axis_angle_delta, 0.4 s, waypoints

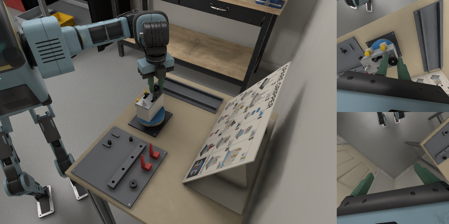R 429 -54 1186, 0 0 -100, 0 100 0, 110. L 328 531 986, 0 0 -100, 2 100 0, 24. Base. Camera 904 254 1554, -59 34 -74, 47 88 3

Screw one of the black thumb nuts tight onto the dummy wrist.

left position: 0.0 0.0 0.0; rotation: 0.00 0.00 1.00 54.1; gripper: 3.9
base: 0.0 0.0 0.0
